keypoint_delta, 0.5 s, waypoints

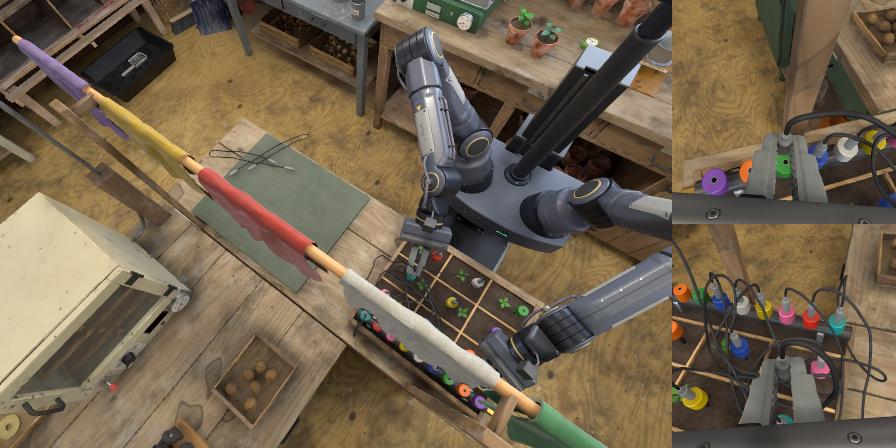R 155 779 192, -22 64 -73, -96 0 29, 11. L 263 802 -56, -64 64 -43, -56 0 83, 10. Base. Camera 1018, -5 92 38, 100 5 0

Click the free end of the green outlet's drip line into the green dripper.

R500500500491500503511500497 L491529495503498493491498510 B500500500
